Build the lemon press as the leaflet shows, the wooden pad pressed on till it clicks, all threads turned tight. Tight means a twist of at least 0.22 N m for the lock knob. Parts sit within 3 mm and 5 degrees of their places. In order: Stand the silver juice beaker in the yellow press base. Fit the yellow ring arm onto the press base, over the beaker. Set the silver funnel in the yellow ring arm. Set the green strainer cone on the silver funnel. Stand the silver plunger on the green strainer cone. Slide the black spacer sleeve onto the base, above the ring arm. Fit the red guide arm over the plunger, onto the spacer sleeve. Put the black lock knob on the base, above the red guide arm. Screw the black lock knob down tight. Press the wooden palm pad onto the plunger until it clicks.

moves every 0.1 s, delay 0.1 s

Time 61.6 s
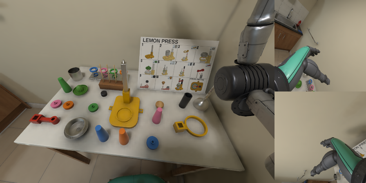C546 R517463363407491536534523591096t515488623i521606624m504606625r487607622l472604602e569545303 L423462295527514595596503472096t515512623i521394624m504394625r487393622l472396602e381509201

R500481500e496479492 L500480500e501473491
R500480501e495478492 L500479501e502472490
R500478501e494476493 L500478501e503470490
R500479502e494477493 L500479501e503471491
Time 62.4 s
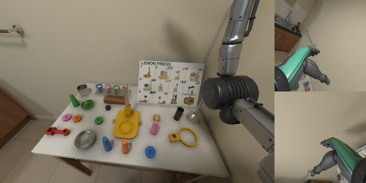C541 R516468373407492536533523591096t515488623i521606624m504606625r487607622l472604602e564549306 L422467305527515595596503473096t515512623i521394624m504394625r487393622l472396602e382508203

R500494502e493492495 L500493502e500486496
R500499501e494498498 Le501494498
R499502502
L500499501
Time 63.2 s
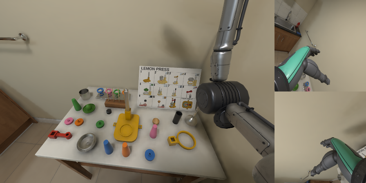C540 R516472376407492536534524591096t515488623i521606624m504606625r487607622l472604602e560551307 L421470308527515595596503473096t515512623i521394624m504394625r487393622l472396602e383507203

B498519492
B497529488
B497537484
B496544481
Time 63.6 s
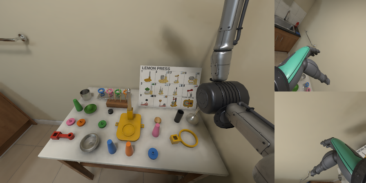C540 R516472376407491536534524591096t515488623i521606624m504606625r487607622l472604602e561551307 L421470308527515595596503473096t515512623i521394624m504394625r487393622l472396602e384507202

B495549479
B495552477
B496552477
B496551477
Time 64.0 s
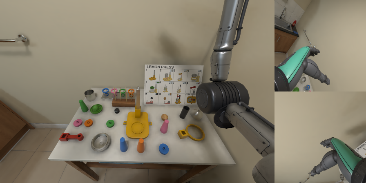C540 R516472376407492536534524591096t515488623i521606624m504606625r487607622l472604602e562551308 L421470308527515595596503473096t515512623i521394624m504394625r487393622l472396602e385507202

B496548479
B496542481
B497535485
B497526489
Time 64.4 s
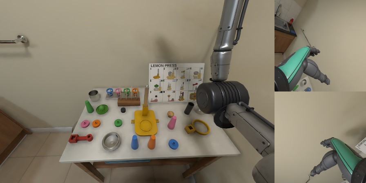C540 R516472376407492536534523591096t515488623i521606624m504606625r487607622l472604602e563551307 L421470308527515595596502473096t515512623i521394624m504394625r487393622l472396602e386507203

B498517493
hold
hold
hold
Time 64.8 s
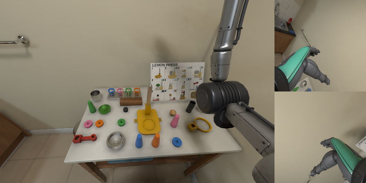C540 R516472376407492536534523591096t515488623i521606624m504606625r487607622l472604602e561551307 L421470308527515595596503473096t515512623i521394624m504394625r487393622l472396602e383507203

hold
hold
hold
hold
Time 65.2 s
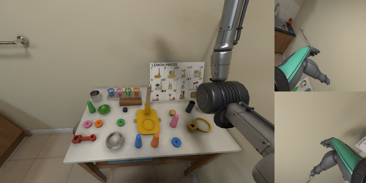C540 R516472376407492536534524591096t515488623i521606624m504606625r487607622l472604602e560551306 L421470308527515595596503473096t515512623i521394624m504394625r487393622l472396602e383507203

hold
hold
hold
L500502502500501498500
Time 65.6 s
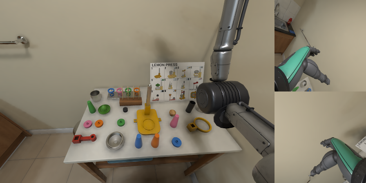C540 R516472376407492536534524591096t515488623i521606624m504606625r487607622l472604602e560551306 L421470308527515595596503473096t515512623i521394624m504394625r487393622l472396602e383507203

L502506505499504494500
L505511511497507487500
L508516516496510480500
L511521520494513473500
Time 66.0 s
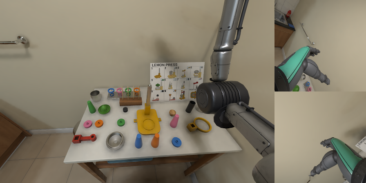C540 R516472376407492536534524591096t515488623i521606624m504606625r487607622l472604602e561551307 L423473311535513593594490466096t515512623i521394624m504394625r487393622l472396602e382508205

L514525523493516466500
L516527524491517458500
L517528525489518451500
L517527524486518444500
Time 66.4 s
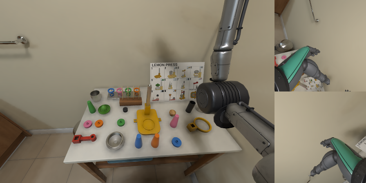C540 R516472376407492536534524591096t515488623i521606624m504606625r487607622l472604602e561551307 L430483320558498582566443451096t515512623i521394624m504394625r487393622l472396602e377516213

L516525524483517437500
L511523525479515431500
L503522527476514426500
L492522529473512421500e502560523
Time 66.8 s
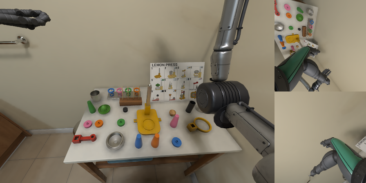C540 R516472376407492536534524591096t515488623i521606624m504606625r487607622l472604602e560551307 L435491330557461573482408465096t515512623i521394624m504394625r487393622l472396602e373531224

L477524534470510416500e508563520
L459526540469507413500e514563516
L439529547471504410500e520562516
L421535553473499410500e524556517
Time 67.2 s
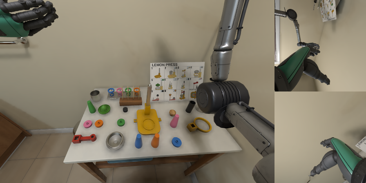C540 R516472376407492536534524591096t515488623i521606624m504606625r487607622l472604602e561551307 L421500345509452588402481500096t515512623i521394624m504394625r487393622l472396602e375555232

L410547557476494412500e527548521
L410560559477490416500
L422576559476489421500
L444588557476490428500e530523537
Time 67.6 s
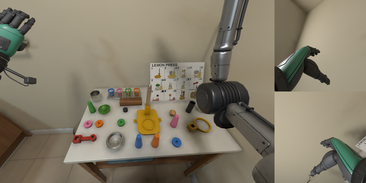C540 R516472376407492536534524591096t515488623i521606624m504606625r487607622l472604602e561551307 L384524369470503595449584482096t515512623i521394624m504394625r487393622l472396602e385575240

L472595553474493434500e531517539
L501595547473496440500e531511539
L526589540472499446500e529506538
L544578532473502453500e528502535
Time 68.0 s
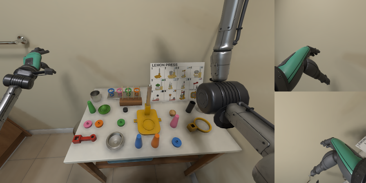C540 R516472376407492536534524591096t515488623i521606624m504606625r487607622l472604602e561551306 L377565390493557582534579448096t515512623i521394624m504394625r487393622l472396602e397582255

L555565524474505459500
L559550516477506466500
L558539509479506472500
L552527505483506478500e516494518
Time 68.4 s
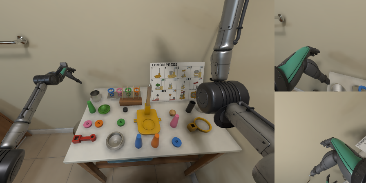C540 R516472376407492536534524591096t515488623i521606624m504606625r487607622l472604602e560551306 L401591398537573557560528425096t515512623i521394624m504394625r487393622l472396602e407582268

L542518502487506483500e511493514
L530511500491504488500e508495509
L517505499494503493500
L506501499
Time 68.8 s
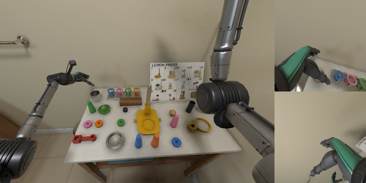C540 R516472376407492536534524591096t515488623i521606624m504606625r487607622l472604602e560551306 L418599399557571542558501418096t515512623i521394624m504394625r487393622l472396602e413580274

L501499500
L500500500
hold
R501500499t500502501i500498501m500497500r500497500l500498501 L499500499t500498501i500502501m500503500r500503500l500502501
R506503496500500498500t500508501i500492501m500492500r500492500l500494503e512501499 L494503496t500495501m500501500r500504500l500503502
R513507491500500496500t500511501i500489501m500488500r500488500l500492504e523503497 L488508493501500499500t500481504i500509503m500505501l500502501
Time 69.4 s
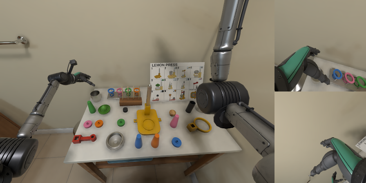C540 R516472376407492536534524591096t515488623i521605624m504606625r487606622l472604603e561551306 L419599399558571540557500418096t515512623i521395624m504394625r487394622l472396602e413579275

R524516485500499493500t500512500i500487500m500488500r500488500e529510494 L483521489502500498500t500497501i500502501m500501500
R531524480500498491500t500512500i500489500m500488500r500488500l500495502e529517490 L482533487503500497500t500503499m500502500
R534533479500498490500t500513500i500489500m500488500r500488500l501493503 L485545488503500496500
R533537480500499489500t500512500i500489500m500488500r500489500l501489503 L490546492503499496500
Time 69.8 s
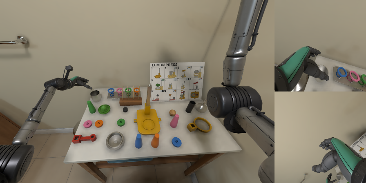C540 R524479371407500536535521591073t515503624i521590625m504591625r488591622l472596607e571555304 L413607395560568542557500418091t515504625i521399626m504397626r488397622l472400605e411583271

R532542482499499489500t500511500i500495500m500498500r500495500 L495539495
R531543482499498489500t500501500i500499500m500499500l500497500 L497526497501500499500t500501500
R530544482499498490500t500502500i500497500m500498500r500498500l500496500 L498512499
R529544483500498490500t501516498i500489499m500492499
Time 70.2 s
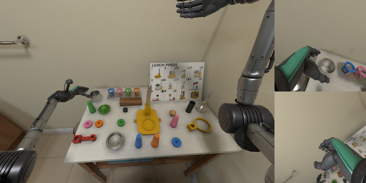C540 R537496363407514534536516592053t515515624i521581625m504583625r488582622l473585609e582567297 L410622393562565544557500418095t515509624i521399626m504398625r488397622l472400605e414586269

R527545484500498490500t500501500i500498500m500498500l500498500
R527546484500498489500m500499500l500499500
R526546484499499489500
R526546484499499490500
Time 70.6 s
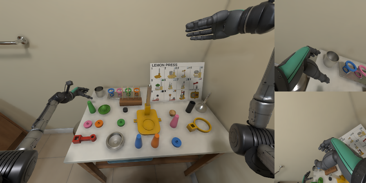C540 R548515357409527532536511593045t515518624i521577625m504579625r488580622l473583609e589579285 L410623393562565544557501418095t515509624i521399626m504398625r488397622l472400605e414586269

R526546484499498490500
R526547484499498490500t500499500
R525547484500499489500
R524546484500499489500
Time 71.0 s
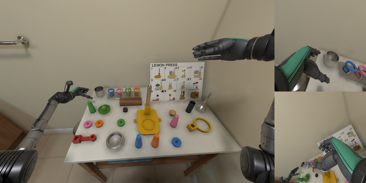C540 R559534350413540531536506593049t515515624i521579625m504579625r488580622l473582609e594589270 L410623393562565544557501418095t515509624i521399626m504398625r488397622l472400605e414586269

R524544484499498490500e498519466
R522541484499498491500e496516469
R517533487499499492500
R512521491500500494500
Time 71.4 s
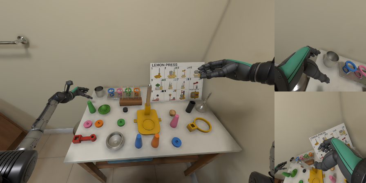C540 R569553344419551529535502594050t515515624i521579625m504579625r488580622l473582609e593597256 L410623393562565544557501418095t515509624i521399626m504398625r488397622l472400605e414586269

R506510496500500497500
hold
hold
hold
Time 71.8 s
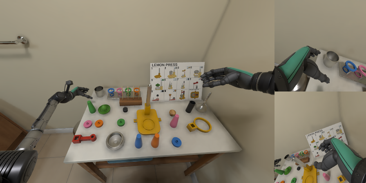C540 R572559342422556529535500594050t515515624i521579625m504579625r488580622l473582609e592598251 L410623393562565544557501418095t515509624i521399626m504398625r488397622l472400605e414586269

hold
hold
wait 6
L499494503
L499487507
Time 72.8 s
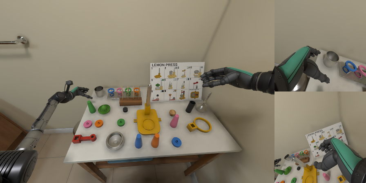C540 R572559342422556529535500594050t515515624i521579625m504579625r488580622l473582609e593598251 L410623393562565544557501418095t515509624i521399626m504398625r488397622l472400605e414586269

L498479513
L498475516
L499476516500499500500
L500483511
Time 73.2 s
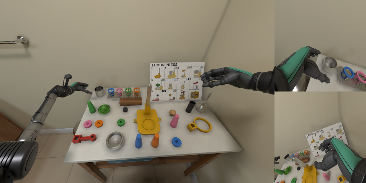C540 R572559342422556529535500594050t515515624i521579625m504579625r488580622l473582609e593598251 L409614398563565544557501418095t515509624i521399626m504398625r488397622l472400605e414581274

L499492506
L499497502
hold
hold
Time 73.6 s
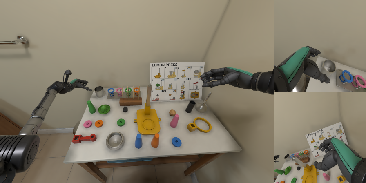C540 R572559342422556529535500594050t515515624i521579625m504579625r488580622l473582609e593598251 L409611400562565544558500418095t515509624i521399626m504398625r488397622l472400605e414578277

R500501500
R500506500e504504498 L500506500e502507501
R500515500499500500500e508511496 L500516500e504520502
R500523501e510518495 L501526500499500499500e505531502
R500524501e509521496 L501526501e504534501
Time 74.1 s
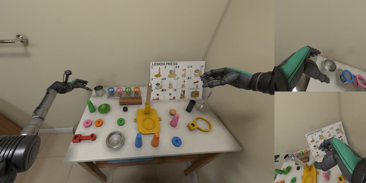C540 R572559341422556529535500594050t515515624i521579625m504579625r488580622l473582609e594598249 L409612399562565544558500418095t515509624i521399626m504398625r488397622l472400605e415579276

R500520500e509520497 L500520501e502534501
R500513499e509515499 L499511500e502528500
R500503498501500500500e507506499 L500501499501500500500e502516500
Re504500498
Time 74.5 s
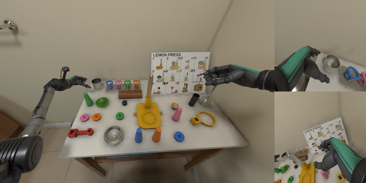C543 R573558337422556528535501594050t515515624i521579625m504579625r488580622l473582609e598595243 L409611395563565544558499418095t515509624i521399626m504398625r488397622l472400605e417582272

hold
hold
hold
L502499502499499501500
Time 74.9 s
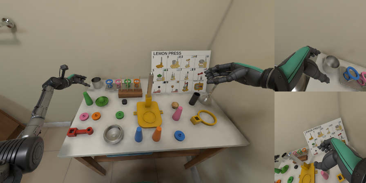C543 R573556336422556529535500594050t515515624i521579625m504579625r488580622l473582609e599594243 L409609395563564544558500418095t515509624i521399626m504398625r488397622l472400605e417582272

L504497503499496502500
L508495505498492504500
L512496506496489505500
L515497508495487505500
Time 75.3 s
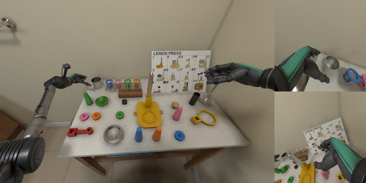C543 R573557336422556529535500594050t515515624i521579625m504579625r488580622l473582609e599594243 L411608396557568547564500423095t515509624i521399626m504398625r487397622l472400605e420584272

L515500508496487505500
L512501507497490504500
L508502505498493503500
hold
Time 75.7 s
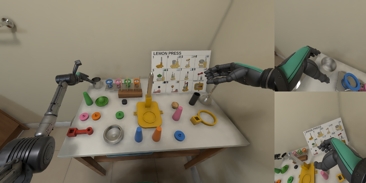C543 R573557336422556529535500594050t515515624i521579625m504579625r488580622l473582609e599594242 L416608399546573551574500433095t515509624i521399626m504398625r487397622l472400605e424584274

hold
hold
hold
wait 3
L502503502
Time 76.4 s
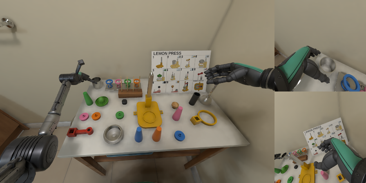C543 R573557336422556529535500594050t515515624i521579625m504579625r488580622l473582609e599594242 L417609400543574552576501435095t515509624i521399626m504398625r487397622l472400605e426584274

L505508505
L509513509e503493507
L511517511e502489510
L509517511e504488511
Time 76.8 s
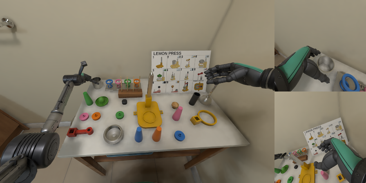C543 R573557336422556529535500594050t515515624i521579625m504579625r488580622l473582609e599595242 L420614403543574551576501435095t515509624i521399626m504398625r487397622l472400605e427581277

L508515510e507489511
L506511507
L504507505
L502503502
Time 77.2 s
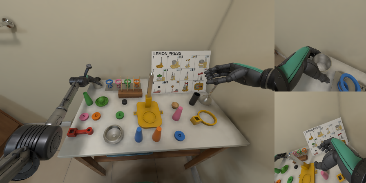C543 R573557336422556529535500594050t515515624i521579625m504579625r488580622l473582609e599595242 L422618406543574551576501435095t515509624i521399626m504398625r487397622l472400605e429578280

hold
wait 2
L500500500t500494501i500501500m500505500r500505500l500505502
L501500500
Lt500494500m500505500r500505500l500505502
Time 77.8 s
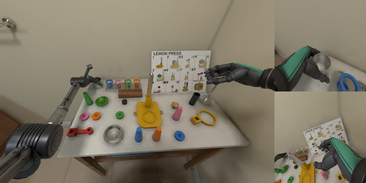C543 R573557336422556529535500594050t515515624i521579625m504579625r488580622l473582609e599595242 L423619407543574551576501435093t515508624i521400626m504399625r488398622l473402606e429577281

Lt500497500i500494498m500505500r500505500l499506502
L500500500t500497500m500505500r500505500l499506501
Lt500496500m500505500r500505500l499503500
Lm500505500r500505500l499499499
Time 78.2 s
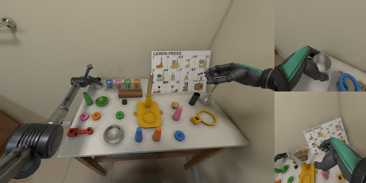C543 R573557336422556529535500594050t515515624i521579625m504579625r488580622l473582609e599595242 L423619407543574551576501435082t515501625i521402627m504406625r488405622l473415610e429577281

Lt500497500m500505500r500505500l499497498
Lt500497500m500505500r500505500l499497498
Lt500496500m500505500r500505500l499497498
Lm500505500r500505500l499492498
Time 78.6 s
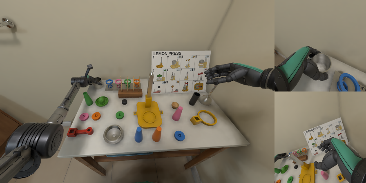C543 R573557336422556529535500594050t515515624i521579625m504579625r488580622l473582609e599595242 L423619407543574551576501435076t515498625i521401626m504412625r488411622l473417611e430577281

Lt500501500m500505500r500505500
Lt500497500i500498499m500501500r500496500l499492498
Lt500489500i500501500m500502499r500494500
L500496499t500481499i500504501m500502499
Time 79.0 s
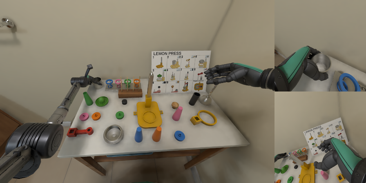C543 R573557336422556529535500594050t515515624i521579625m504579625r488580622l473582609e599595242 L423619407543574552576501435074t515497625i521401626m504415626r488416622l472410609e430577281

L500492499i500503501m500504500
L499485500t501483500i500504501m500507500r500501500l500501500
L500479500t501484499m500508499
L500479500i500505501m500509499r500502500
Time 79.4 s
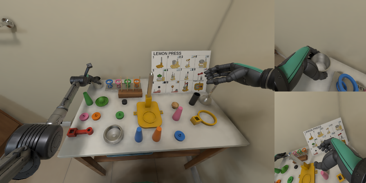C543 R573557336422556529535500594050t515515624i521579625m504579625r488580622l473582609e599595242 L423616407543574551576501435070t515493625i521403627m504413626r488410622l472410609e429578281

L501485499499500500500t501484499
L500492500
L500496500
hold
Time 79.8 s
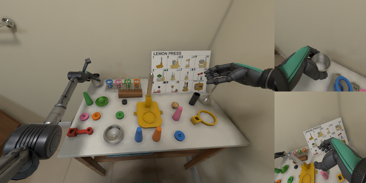C543 R573557336422556529535500594050t515515624i521579625m504579625r488580622l473582609e599595242 L423610407543574551576500435068t515493625i521405627m504413625r488412622l473414610e428578281

hold
L503494495e495505495
L506488489500501500500e492511489
L512479480500502500500e491518482
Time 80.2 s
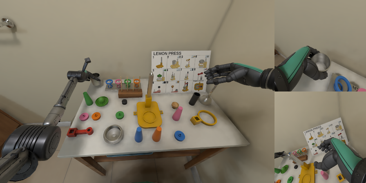C543 R573557336422556529535500594050t515515624i521579625m504579625r488580622l473582609e599594242 L424608405543574551576500435068t515493625i521405627m504413625r488412622l473414610e428578280

L517473472500503500500
L523470466500503500500
L527472464500504500500
L532475463500504499500
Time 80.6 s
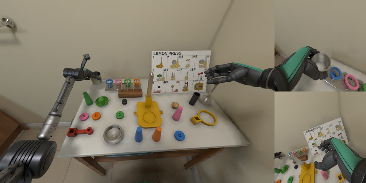C543 R573557336422556529535500594050t515515624i521579625m504579625r488580622l473582609e599594243 L431598394545574550574501433068t515493625i521405627m504413625r488412622l473414610e425586272

L535479463500505499500
L538484463500505500500
L540488464499505500500
L541491465499505500500e505512485
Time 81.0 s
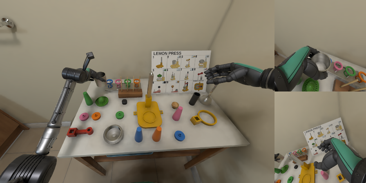C543 R573557336422556529535500594050t515515624i521579625m504579625r488580622l473582609e599594243 L445590379547574547570501429068t515493625i521405627m504413625r488412622l473414610e425593263

L542493466500505500500i500502500e506511485
L543496466500505500500e506510486
L544499467499506499500e504508487
L544502468499506499500e505507488
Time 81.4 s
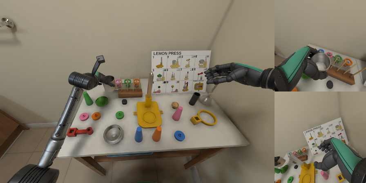C543 R573557336422556529535500594050t515515624i521579625m504579625r488580622l473582609e599594242 L462588365550574544565501424067t516492625i521406627m504413626r488412622l473414610e428598257

L545503469500506500500e509508488
L546505470500506500500e507506491
L546507471499506500500t500484499i500502500m501512499r500501500e501503494
L545509473499506500500e503502495
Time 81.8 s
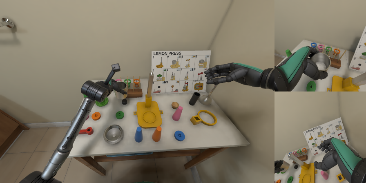C543 R573557336422556529535500594050t515515624i521579625m504579625r488580622l473582609e599595243 L481590353553575540559500419067t516492625i521406627m504413626r488412622l473414610e431601253

L545511473500506500500e507504495
L546514474500506499500e502502499
L545516476499507499500e503501500
L544518478499507500500e503499503
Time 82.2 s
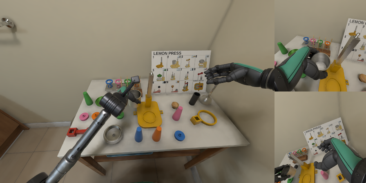C543 R573557336422556529535500594050t515515624i521579625m504579625r488580622l473582609e599595243 L500595342557575535553500415067t516491625i521407627m504412626r488413622l473413610e432602251

L543520480500508500500e504498504
L538523485500507500500e505500503
L529522490500506500500e507502499
L518518494e506503497
